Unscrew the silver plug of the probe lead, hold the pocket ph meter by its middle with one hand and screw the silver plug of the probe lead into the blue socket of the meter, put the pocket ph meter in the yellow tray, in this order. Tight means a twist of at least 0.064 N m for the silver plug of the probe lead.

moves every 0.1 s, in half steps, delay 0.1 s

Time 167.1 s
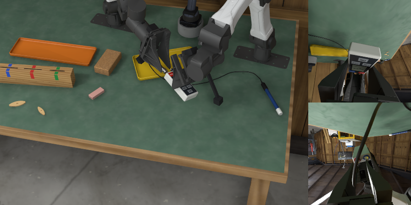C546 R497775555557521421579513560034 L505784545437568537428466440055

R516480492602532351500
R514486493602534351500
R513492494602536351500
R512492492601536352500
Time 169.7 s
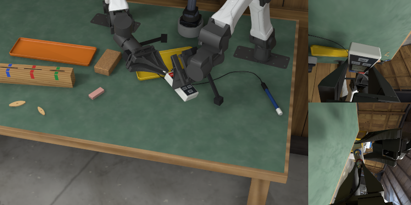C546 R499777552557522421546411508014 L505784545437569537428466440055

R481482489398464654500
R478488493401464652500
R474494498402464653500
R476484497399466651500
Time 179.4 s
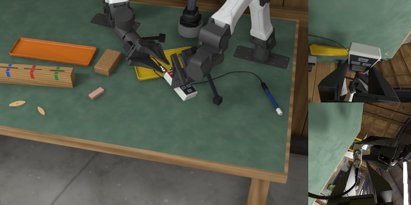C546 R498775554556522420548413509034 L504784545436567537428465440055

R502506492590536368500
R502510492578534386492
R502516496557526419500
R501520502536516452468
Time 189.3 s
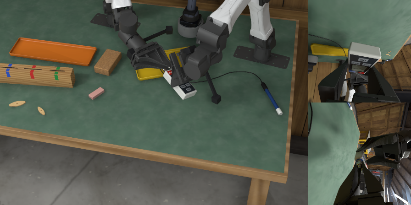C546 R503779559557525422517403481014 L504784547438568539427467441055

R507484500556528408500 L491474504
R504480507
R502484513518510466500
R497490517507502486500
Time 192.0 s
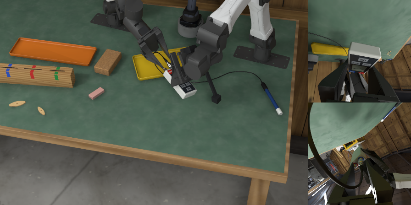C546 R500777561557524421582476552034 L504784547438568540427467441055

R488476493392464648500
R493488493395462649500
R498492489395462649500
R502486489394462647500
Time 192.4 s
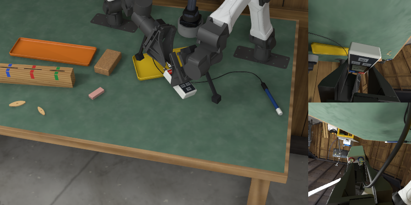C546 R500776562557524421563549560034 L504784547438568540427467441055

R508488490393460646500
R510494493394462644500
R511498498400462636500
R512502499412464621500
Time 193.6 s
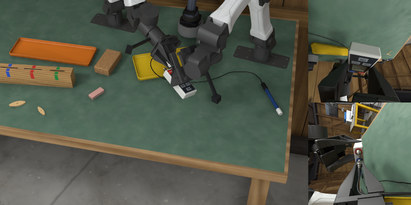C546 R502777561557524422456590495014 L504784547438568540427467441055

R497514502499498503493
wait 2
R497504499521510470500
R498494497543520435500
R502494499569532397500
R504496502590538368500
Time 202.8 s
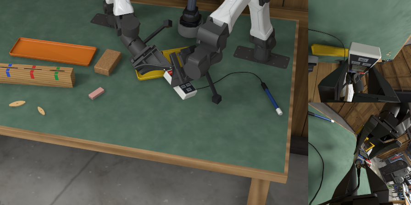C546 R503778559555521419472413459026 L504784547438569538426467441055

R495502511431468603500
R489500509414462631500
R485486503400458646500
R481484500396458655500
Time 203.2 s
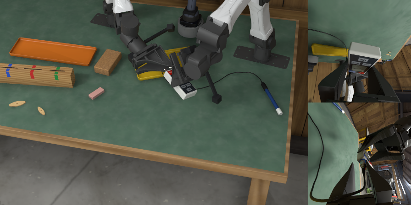C546 R503779560555522420510403480034 L504784547438569538426467441055

R479488497397462657500
R479488494399464656500
R480486492401466654500
R484482491400466653500
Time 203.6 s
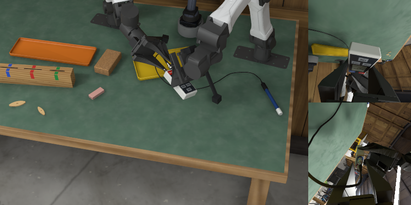C546 R501778561555521419566429526034 L504784547438569538426467441055

R481484493402464653500
R479488497402466653500
R481478496400466653500
R487468494396468651500
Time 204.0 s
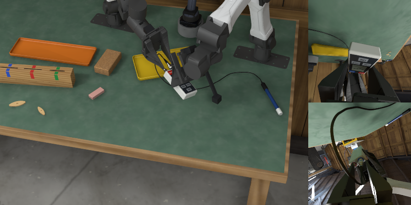C546 R500778561555522419583496556034 L504784547438569538426467441055

R490478492396466651500
R493492493399466651500
R497492492399466651500
R503488491396466651500
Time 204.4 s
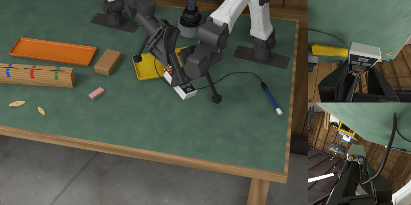C546 R501776561555521419554565554034 L504784547438569538426467441055

R510490493398466649500
R513494498400466646500
R513498501409466630500
R511504502421470612492
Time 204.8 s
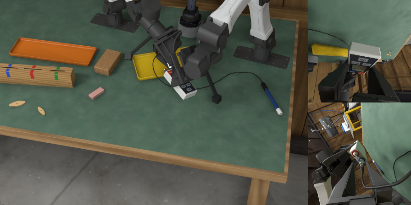C546 R502776560555521420494597522034 L504784547438569538426467441055

R507512503445476580500
R501518502468484550474
R499514503
R499510503492494513500
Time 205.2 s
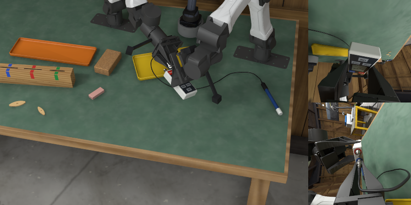C546 R503778560555522420458591497014 L504784547438569538426467441055

hold
hold
hold
R503502501519508471500
R503494498542518436500
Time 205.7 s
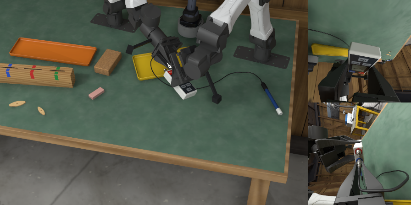C546 R503778560555522420456589495014 L504784547438569538426467441055

R508496502569528397500
R509500503593534369500
R512498507604536352500
R514496510608536347500
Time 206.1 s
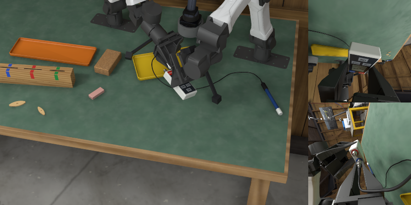C546 R503777560556521420491598520014 L504784546438569538426466441055

R517492511608534344500
R519488511606532346500
R522482512605530347500
R525478510602528346500
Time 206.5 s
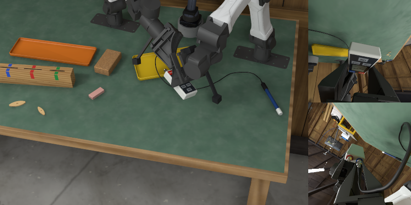C546 R503777559555521419553566553014 L504784547439569538426467441055

R527484508603528348500
R528490506603528348500
R527482501600526347500
R527476497596526345500
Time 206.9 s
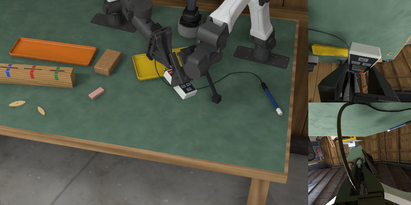C546 R502777559555521419583497555014 L504784547438569539426467441055

R523482499596526345500
R521490503598528347500
R517488503596528345500
R512484504595530346500
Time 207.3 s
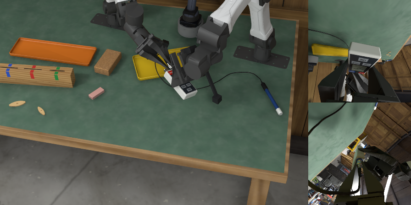C546 R503778558554521419566430526014 L504784547438569538426467441055

R507482503593530347500
R504482502591530351500
R502488503582530364500
R502494503570528384500
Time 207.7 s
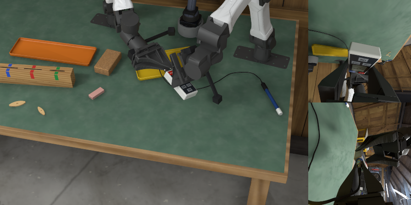C546 R503779558554522419513402483014 L505784546438569538426467441055

R504502507550520416500
R503508508532512450512
R504510507
hold
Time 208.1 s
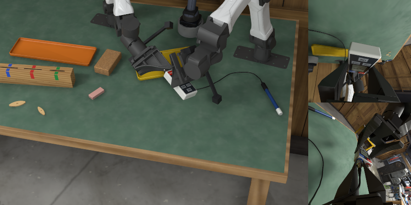C546 R503779559554522419475412460026 L504784546438569538426467441055

hold
R504512507500498500500
R503506505481490529500
R502498506457480565508
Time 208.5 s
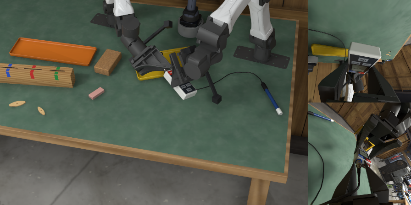C546 R503778559554521419472413459026 L504784547438569538426467441055

R497500507431470603500
R491498508414462631500
R486484504401458647500
R482482502396458655500
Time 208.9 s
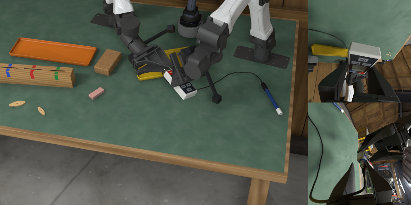C546 R503780560555522419509402480034 L504784547438569538426467441055

R478486500397462657500
R479488497399464656500
R478486493401466654500
R483482492401466654500
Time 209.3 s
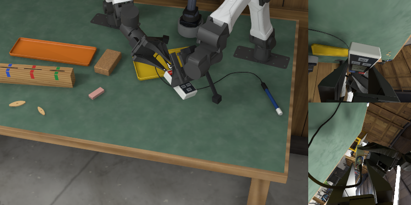C546 R501778560555520419565429527034 L504784547438569538426467441055

R481486493402466653500
R479488497402466653500
R481478496399468651500
R485468496396470651500
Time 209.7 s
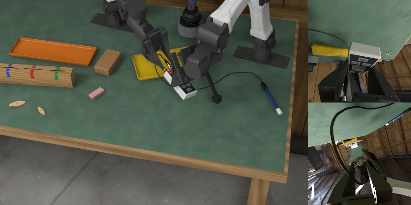C546 R501777560555521419583496556034 L504784547438569538426467441055

R489478495396468651500
R496490493399468651500
R500490493398468649500
R504486492396468651500
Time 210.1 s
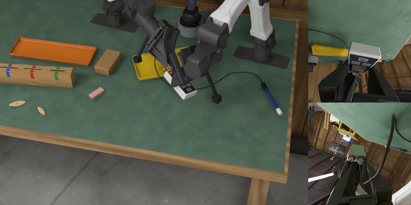C546 R501776561555520419554565553034 L504784547438569538426467441055

R508492494398468649500
R511496498400468646500
R511500498410468632500
R511504498421470612492
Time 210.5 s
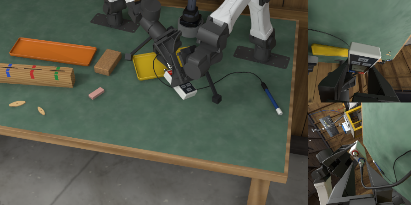C546 R502776560555520419495598521034 L504784547438569538426467441055

R507510500446478581500
R501516502468484550474
R501514504
R499510506492494513500
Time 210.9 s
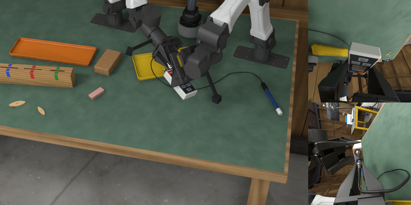C546 R503778559555522419459591496014 L504784547438569538426467441055

hold
hold
hold
R500502500521508470500
R501496497542518434500
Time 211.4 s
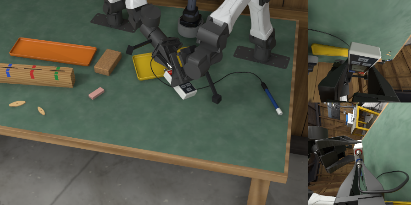C546 R503778560555522420456590494014 L504784547438569538426467441055

R503498501569528397500
R505502504592536367500
R508502509604536352500
R512500511609536346500
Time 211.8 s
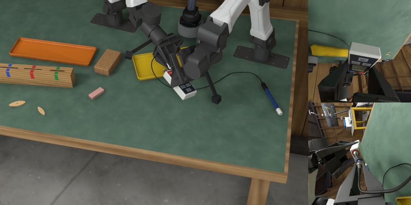C546 R503777559556521419484598514014 L504784546438569538427466441055

R515496512609534346500
R520492513606530346500
R522486512605528347500
R525482512604528345500
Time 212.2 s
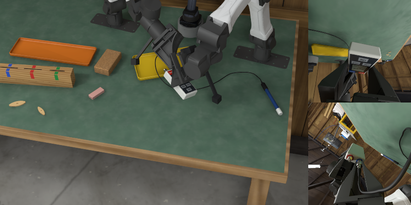C546 R503777559555520419546573550014 L504784547438569538426467441055

R525488510605528347500
R528492506606528348500
R527484501603526348500
R528476498598524347500
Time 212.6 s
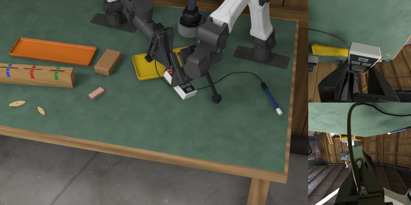C546 R503777559555520419582507557014 L504784547438569539426467441055

R524482501599526346500
R521490506600528347500
R516488506598528347500
R513484506596528345500
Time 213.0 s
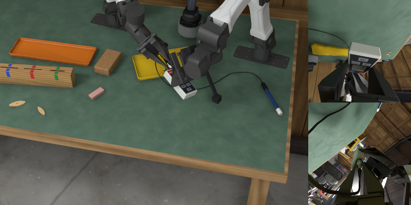C546 R503778558554521419571437531014 L504784547438568538427467441055

R508484504593530347500
R504484502591528351500
R504488502582528364500
R504496502571526383500
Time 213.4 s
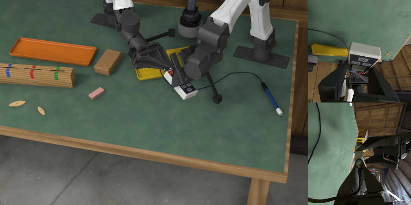C546 R503778558554521418520403488014 L504784547438569538427467440055

R504504507552518415500
R506512508532510447512
R503514508517506472500
hold
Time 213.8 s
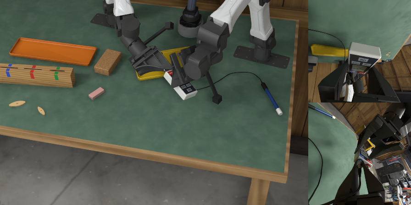C546 R503779558554521419477411461026 L504784546438569538427467441055

hold
R504508507498498501500
R504502507479488530500
R503496508457478565508
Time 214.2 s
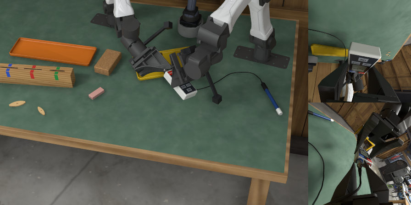C546 R503779558554520419472413459026 L504784546438569538427467441055

R498498508431468603500
R491496508414462631500
R487486506401458647500
R482486505396460655500
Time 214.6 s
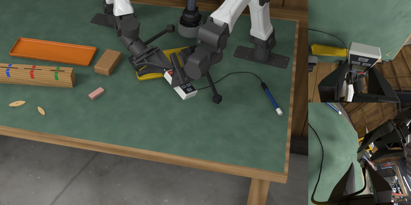C546 R503780559555521419502403476034 L504784546438569538427467441055

R478488500397464657500
R478486495399466656500
R480482492398468654500
R484478491400466653500
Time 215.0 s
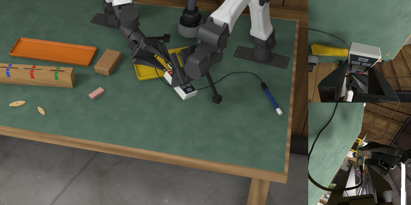C546 R501778560555520419560423522034 L504784546438569538427467441055

R481484496402466653500
R478492500402466653500
R479480497400470653500
R484470494396470651500
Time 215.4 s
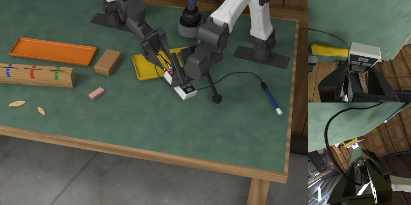C546 R501778560555521419583487554034 L504784546438569538427467441055

R488480493396470651500
R493490493399468651500
R497488492396468651500
R504488492396468651500
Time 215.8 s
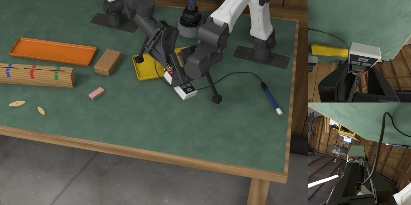C546 R501776560555520419560558555034 L504784546438569538427467441055

R508492494398468649500
R513496498401468644500
R512498499409468630500
R509500499421470612492
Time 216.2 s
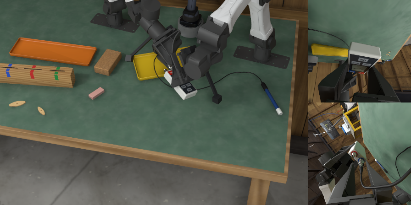C546 R502776560555520419503596526034 L504784546438569538427467441055

R506510501446478581500
R502516503468484550468
R501514504
hold
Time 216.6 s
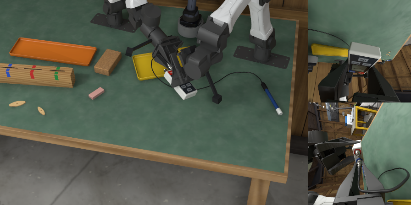C546 R503777560555521419460592497014 L504784546438569538427467441055

R499514503496496508500
hold
hold
R500504500521508470500
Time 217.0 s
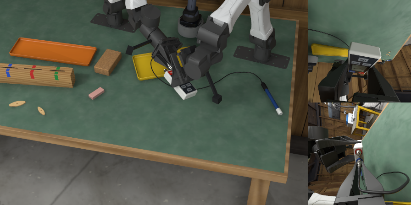C546 R503778560556521420456590493014 L504784546438569538427467441055

R502498499543518435500
R506500501570528396500
R505504504593536369500
R508502509605538354500
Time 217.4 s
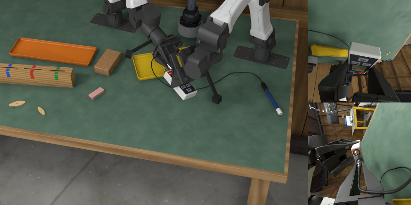C546 R503777559556520419477597508014 L504784546438569537427466441055

R512502511610536348500
R515498512609534346500
R520492513609532346500
R522486512606530346500
